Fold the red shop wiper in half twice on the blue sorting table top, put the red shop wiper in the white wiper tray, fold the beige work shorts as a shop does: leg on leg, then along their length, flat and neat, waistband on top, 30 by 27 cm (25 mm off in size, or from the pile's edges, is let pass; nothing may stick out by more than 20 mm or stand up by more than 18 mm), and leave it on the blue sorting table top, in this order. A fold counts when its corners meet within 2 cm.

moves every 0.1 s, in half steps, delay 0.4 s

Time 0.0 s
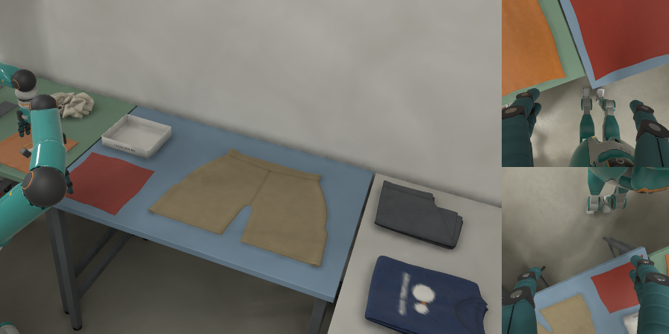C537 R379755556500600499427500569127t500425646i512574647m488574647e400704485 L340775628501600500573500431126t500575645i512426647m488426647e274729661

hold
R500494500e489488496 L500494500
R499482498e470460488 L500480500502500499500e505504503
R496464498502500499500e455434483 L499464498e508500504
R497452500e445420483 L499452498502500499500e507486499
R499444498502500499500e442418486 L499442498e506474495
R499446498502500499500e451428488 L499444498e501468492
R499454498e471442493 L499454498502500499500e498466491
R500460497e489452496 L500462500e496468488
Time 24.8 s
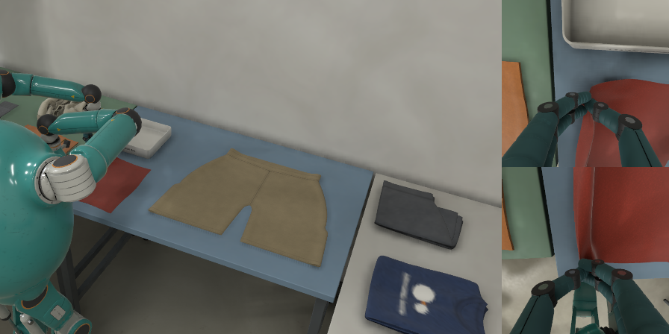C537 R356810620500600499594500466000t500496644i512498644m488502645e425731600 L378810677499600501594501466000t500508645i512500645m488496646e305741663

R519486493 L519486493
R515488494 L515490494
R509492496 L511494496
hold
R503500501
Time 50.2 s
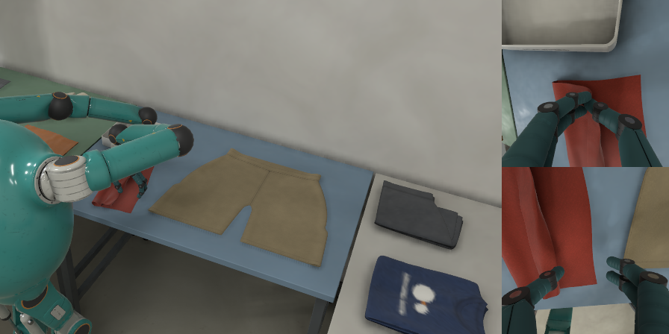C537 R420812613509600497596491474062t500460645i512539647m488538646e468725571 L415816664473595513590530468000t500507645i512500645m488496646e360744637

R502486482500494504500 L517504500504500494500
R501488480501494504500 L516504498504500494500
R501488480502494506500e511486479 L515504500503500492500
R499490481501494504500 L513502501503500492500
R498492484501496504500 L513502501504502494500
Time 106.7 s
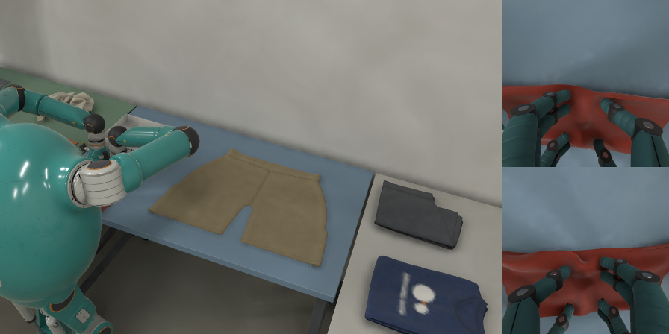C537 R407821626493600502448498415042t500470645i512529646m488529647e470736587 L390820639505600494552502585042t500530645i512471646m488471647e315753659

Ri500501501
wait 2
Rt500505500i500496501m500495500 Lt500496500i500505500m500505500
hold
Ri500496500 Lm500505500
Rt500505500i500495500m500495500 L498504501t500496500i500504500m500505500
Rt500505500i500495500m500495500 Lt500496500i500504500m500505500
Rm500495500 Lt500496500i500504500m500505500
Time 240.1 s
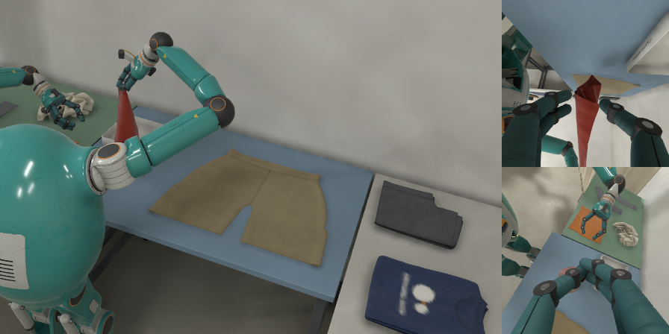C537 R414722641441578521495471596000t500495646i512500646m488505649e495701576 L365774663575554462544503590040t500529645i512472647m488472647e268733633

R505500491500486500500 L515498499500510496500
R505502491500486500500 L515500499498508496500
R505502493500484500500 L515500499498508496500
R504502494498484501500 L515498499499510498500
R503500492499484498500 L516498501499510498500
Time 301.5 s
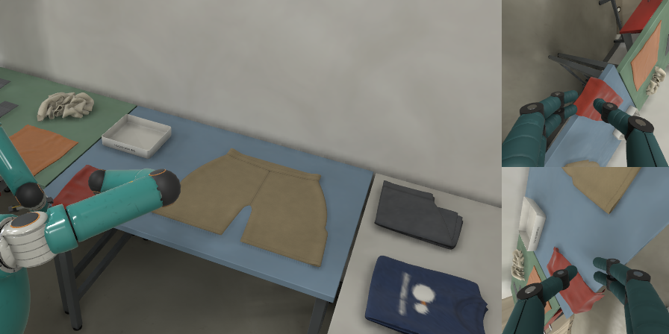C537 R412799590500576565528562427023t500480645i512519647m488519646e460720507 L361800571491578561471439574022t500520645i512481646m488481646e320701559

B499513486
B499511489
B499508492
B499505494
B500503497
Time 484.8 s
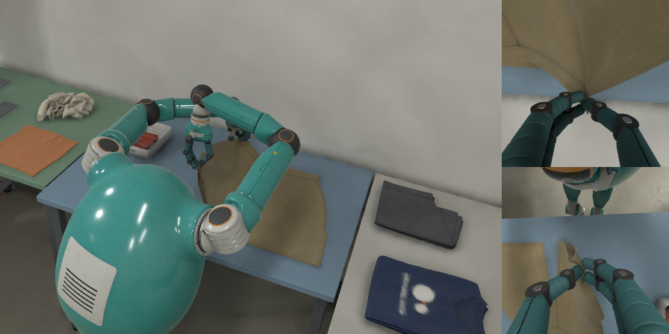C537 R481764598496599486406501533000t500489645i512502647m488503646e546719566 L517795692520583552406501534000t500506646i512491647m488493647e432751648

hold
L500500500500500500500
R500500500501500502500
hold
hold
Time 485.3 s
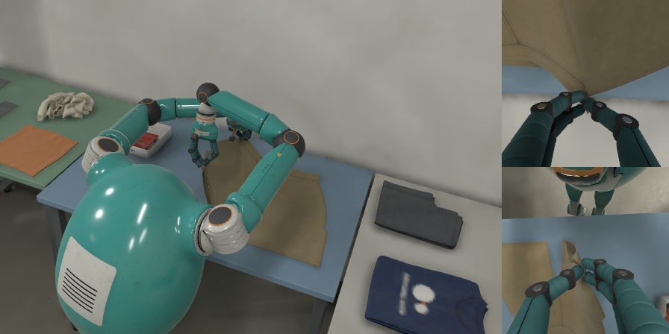C537 R484762597496599486406501533000t500489645i512502647m488503646e547718565 L517794692518583553406500533000t500506646i512491647m488493647e433750648

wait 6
B500499500
B501496500
B503491500
B505485500
B506481500
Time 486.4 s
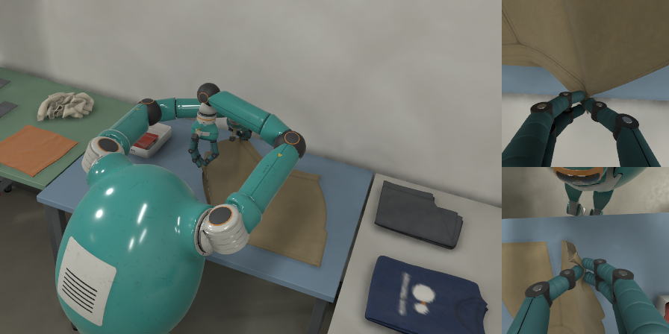C537 R484762597495599487406500533000t500489645i512502647m488503646e548719565 L517794692518583553406500533000t500506646i512491647m488493647e433750648

B507477500
B508474500
B510470500
B511468500
B511466501
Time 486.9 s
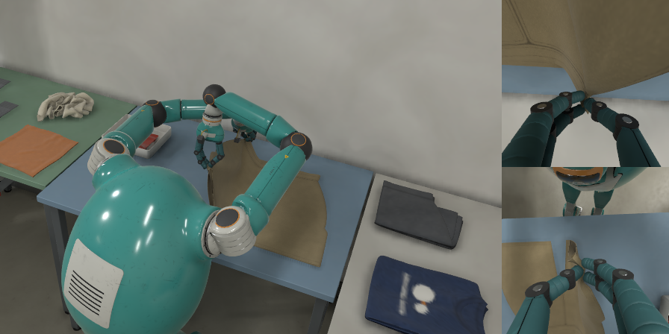C537 R491762594495599487406500533000t500489645i512502647m488503646e556719562 L525794689519583553406500533000t500506646i512491647m488493647e441750645

B511465501
B511464500
B511463500
B511464500
B511466500
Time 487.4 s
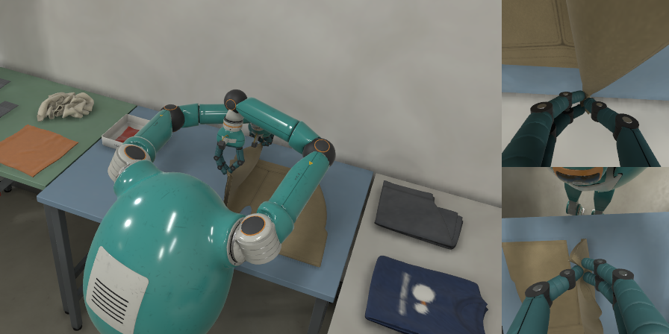C537 R508762589495599487406500533000t500489645i512502647m488503646e574719556 L542794684518583553406500533000t500506646i512491647m488493647e459750639

B510468500
B510470500
B509473500
B507477500
B506481500
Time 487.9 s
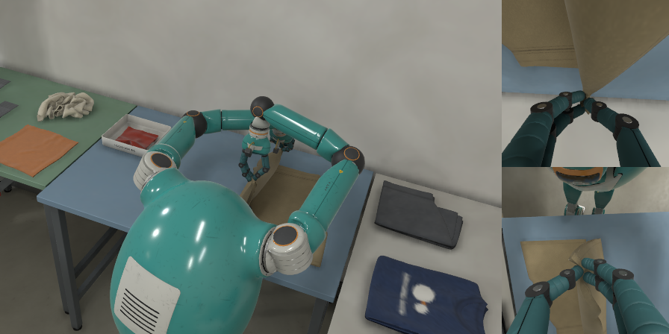C537 R529762581495599487406500533000t500489645i512502647m488503646e593719549 L563794676518583553406500533000t500506646i512491647m488493647e478750632

B505485500
B503490500
B501495500
hold
hold
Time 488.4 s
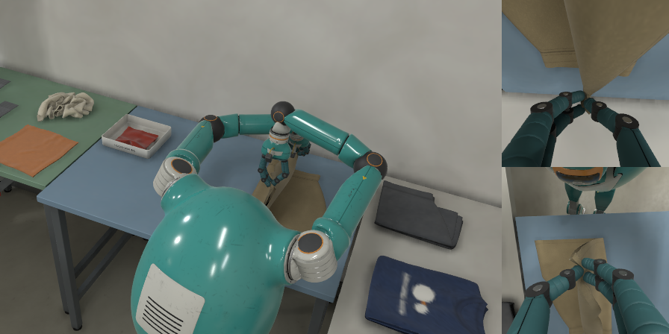C537 R541762577495599487406500533000t500489645i512502647m488503646e606719545 L574794672518583553406500533000t500506646i512491647m488493647e491750628

hold
hold
hold
hold
hold
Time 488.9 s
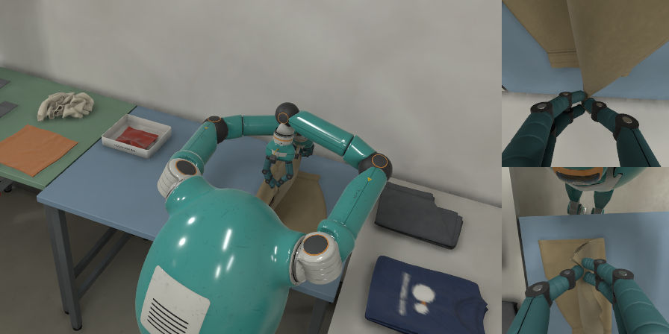C537 R542762576495599487406500533000t500489645i512502647m488503646e607719545 L576794672518583553406500533000t500506646i512491647m488493647e492750628

hold
hold
hold
hold
hold
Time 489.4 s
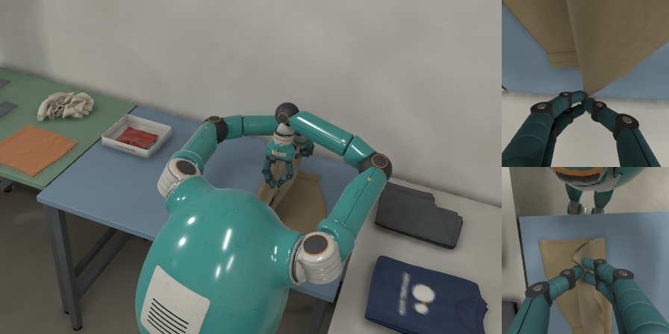C537 R542762576495599487406500533000t500489645i512502647m488503646e607719545 L576794672518583553406500533000t500506646i512491647m488493647e492750628

hold
R504504498 L502500499
R507506497501500502500 L504500498
R511510495 L505500497501498502500
R514512493502502504500 L507500497
R518516492502502504500 L510502498502498504500
R522520490503500505500 L512502497
R525524488503500505500 L513504494502498504500
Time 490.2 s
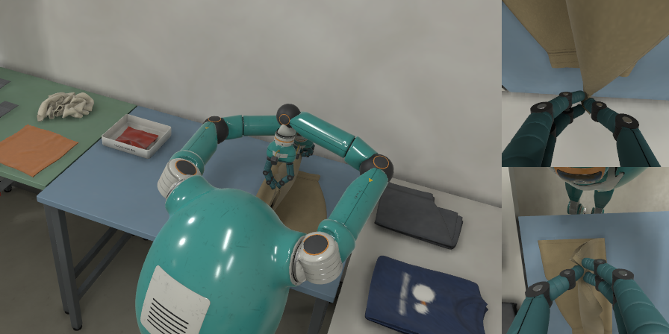C537 R544763576494599487406499533000t500489645i512502647m488503646e609720544 L577794671518583553405499532000t500506646i512491647m488493647e493750628

R527526487501502506500 L511506495500498504500
R527526487501502506500 L512506497500498504500
R527526487503502505500 L514506496503498505500
R527526487503502507500 L512506497503496505500
R527526487503500507500 L513508494503496505500
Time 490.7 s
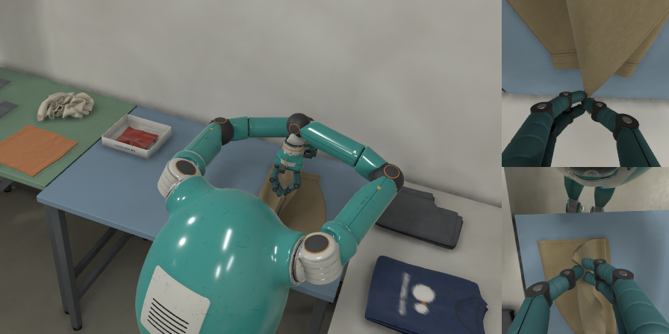C537 R550769573489599489406493534000t500489645i512502647m488503646e617725539 L580795670514583554405496531000t500506646i512491647m488493647e498750626

R527526487502500508500 L511512495503496505500
R525526488502502508500 L512514497503496505500
R525528488503502507500 L510514498502496504500
R526528485504500509500 L509512496502496504500
R526528485502500510500 L509512496503498505500
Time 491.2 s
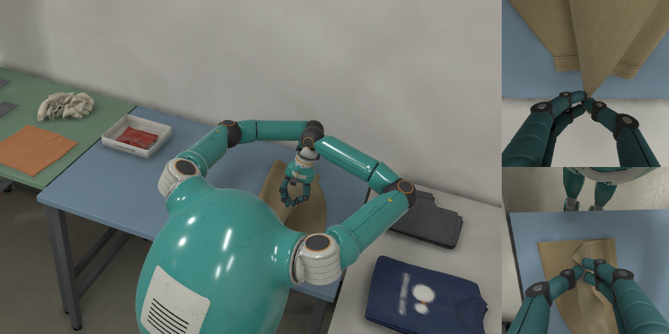C537 R557776570482598492407486535000t500489645i512502647m488503646e627733531 L583797669508582556404490528000t500506646i512491647m488493647e505751623

R525528488502502510500 L512510497503498505500
R525530488504502509500e524518458 L510512498502496504500
R525528488504502509500 L508512498502496504500
R522526490502502510500 L507510497503496505500
R520526491502500508500 L507510497
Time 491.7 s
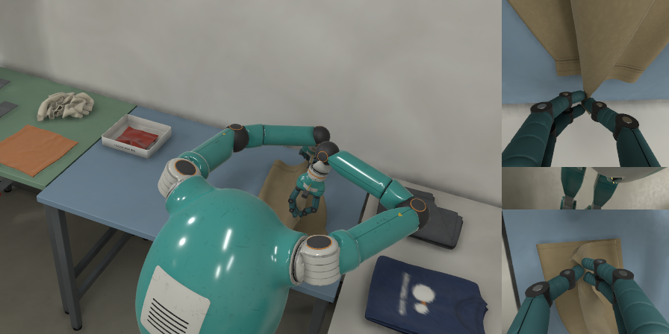C537 R564784566474596495410477536000t500489645i512502647m488503646e635740521 L586801668502582558404485524000t500506646i512491647m488493647e511752620

R518522492503500505500 L505508497502498504500
R513516494503502505500 L504508500502498504500
R509512496503502505500
R507510497502500504500 L502504499501498502500
R504506498
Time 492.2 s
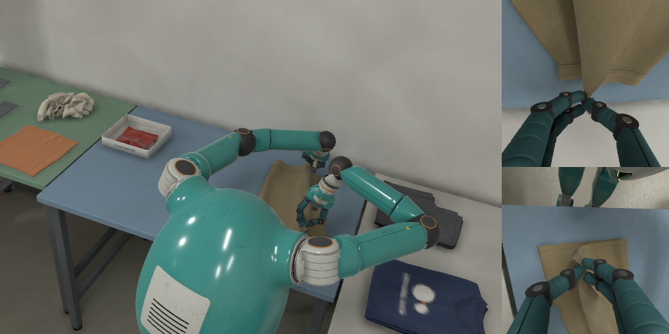C537 R570792564466594498412469536000t500489645i512502647m488503646e640745510 L587804667497581559404481521000t500506646i512491647m488493647e516753616

hold
hold
hold
hold
hold
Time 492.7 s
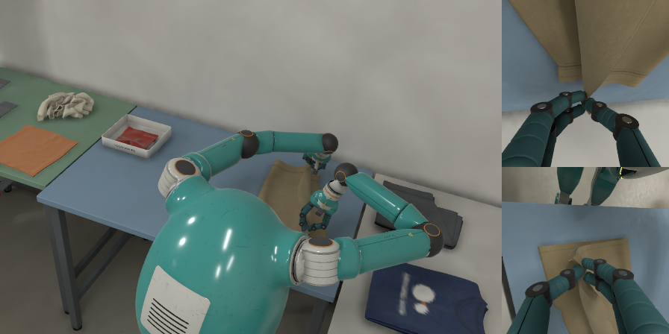C537 R571794563463593499413466536000t500489645i512502647m488503646e641747507 L588805667495580559404480520000t500506646i512491647m488493647e518754615

hold
R496494500
R492490502499500498500 L498498501499502498500
R491486504498500496500 L496494502
R487482506497500495500 L495492503499502498500
R484478508497498495500 L493492503498502496500
R480474509497498495500 L491490504498502496500
R476470511497500493500 L493490503498502496500
R472466511497500493500 L491486504498504496500
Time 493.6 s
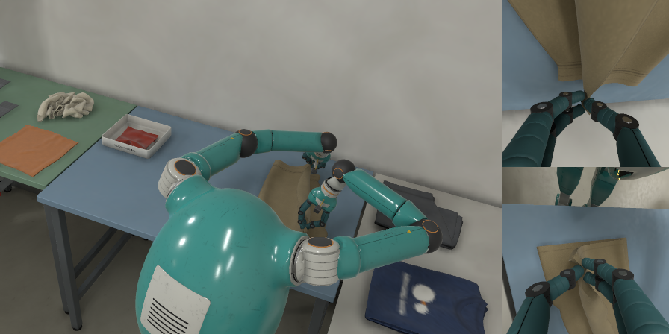C537 R569791564466594498412469536000t500489645i512502647m488503646e640745511 L587804667497581559404481521000t500506646i512491647m488493647e516753616

R472466511498498492500 L491486504498504496500
R471466514498498490500 L489486505498504496500
R471466514496500491500 L488488503497504495500
R471466514497500493500 L488488503497502495500
R471466514497498493500 L488488503498502496500
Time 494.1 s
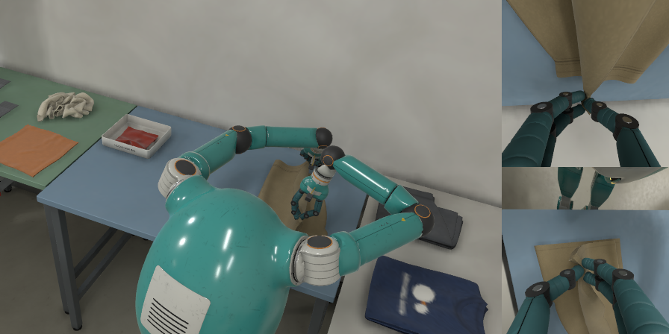C537 R562781567473596495410477536000t500489645i512502647m488503646e634739521 L585800669502582558404485524000t500506646i512491647m488493647e511752620

R469466514496498491500 L490486502498504496500
R469466514498498490500 L489486505497504495500
R469468514498498490500e462460531 L486488504497504495500
R467470515497500493500 L486488504498504496500
R467470515497500493500 L488486503500502496500
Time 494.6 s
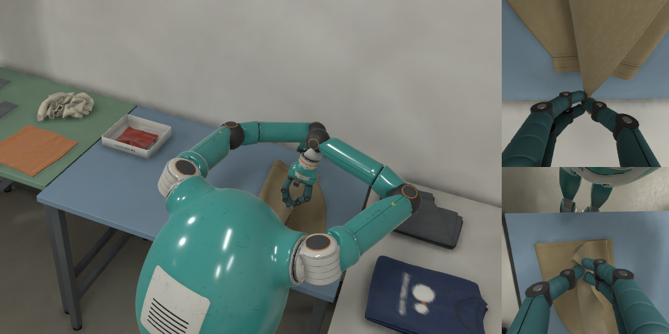C537 R555773570481598492408485536000t500489645i512502647m488503646e625731532 L582797669507582556404490527000t500506646i512491647m488493647e504751623

R467472515498498492500 L486486504499502494500
R465476514498498492500 L485488505497504495500
R463478515497500495500 L483488506498504496500
R466478516498500496500 L483490506498502496500
R467482515500500496500 L486492502498502496500
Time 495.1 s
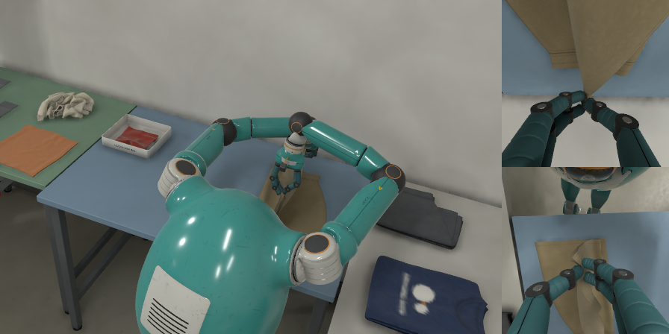C537 R546765574489599489406493534000t500489645i512502647m488503646e614722541 L579793670513583555405495530000t500506646i512491647m488493647e497750626

R468484513500500496500 L486492504498502496500e478490506
R474488510 L488492503
R479490508499498498500 L488492503499502498500
R483494506 L492498502
R487494506499500498500 L495498503
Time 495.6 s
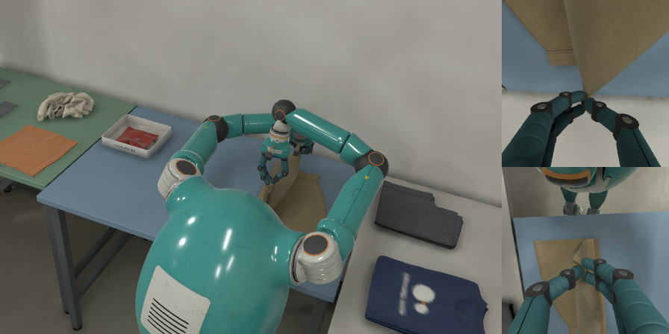C537 R537759579494599488406498534000t500489645i512502647m488503646e602717547 L574791672517583553406499533000t500506646i512491647m488493647e491749628

L496498502
R498500501
R499500498
hold
hold
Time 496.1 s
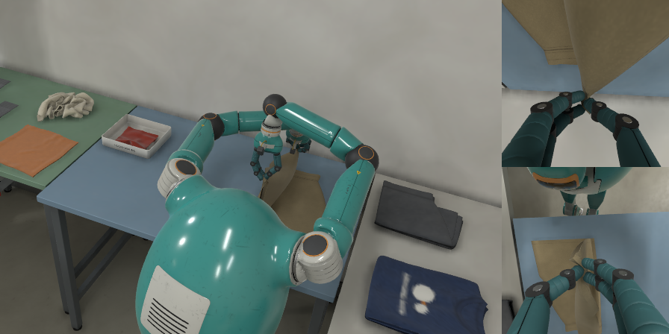C537 R533757580495599487406500534000t500489645i512502647m488503646e597715549 L572790672519583552406500534000t500506646i512491647m488493647e488748629

hold
hold
hold
hold
hold
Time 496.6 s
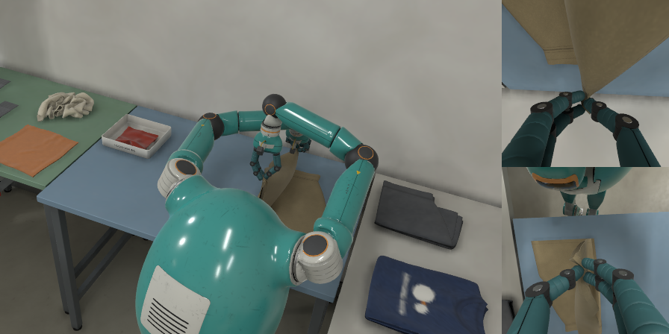C537 R533758580495599487406500534000t500489645i512502647m488503646e597715549 L572790672518583552406500534000t500506646i512491647m488493647e488748629

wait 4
R495500503 L498500501
R489500505 L496500502
R485498505 L495498503
R485498505 L494498501499500498500
R485498505 L494500501
R486500504
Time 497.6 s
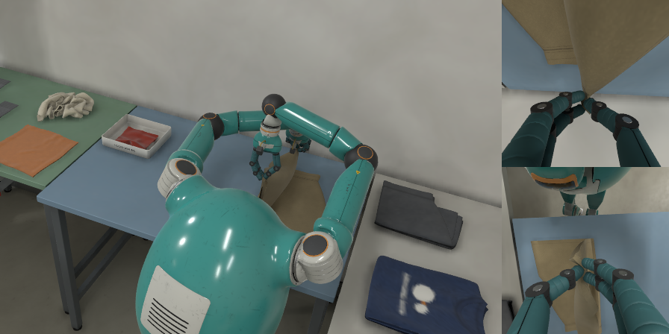C537 R532758581495599487406500534000t500489645i512502647m488503646e596715549 L572790672518583553406500534000t500506646i512491647m488493647e488748629

R495502503
R502508499503500501500 L502502499503500501500
R513516494 L506506499
R520524491501500502500 L512510497501498502500
R522526490500500504500 L512510497
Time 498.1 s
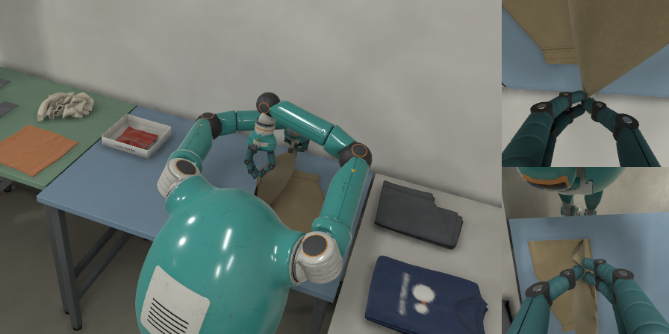C537 R528758582495599487406500534000t500489645i512502647m488503646e593715551 L571789673519583552406500534000t500506646i512491647m488493647e486748629

R522524490500500504500 L512510497501498502500
R522522490502500504500 L510508498502498504500
R522522490502500504500e531508486 L512508497502498504500
R522520490502502504500e529510486 L512508497502498504500
R522520490e529514486 L510508498
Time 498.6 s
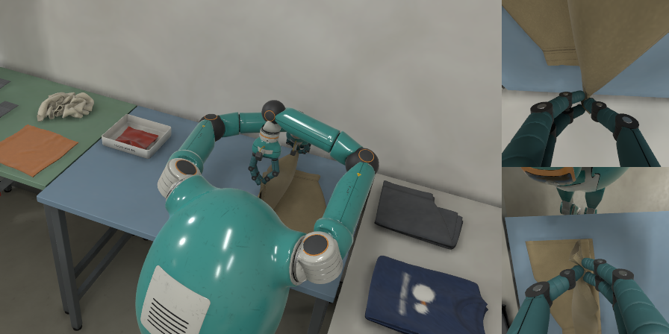C537 R533764580493599488406497534000t500489645i512502647m488503646e600720549 L573792672517583553405499532000t500506646i512491647m488493647e490749628

R523522492500500504500 L512506497501498502500
R523522492500500504500 L510508498502498504500
R524522489502500504500 L509510496502498504500
R524522489502500504500 L509510496502498504500
R522520490503502505500 L510508498502498504500
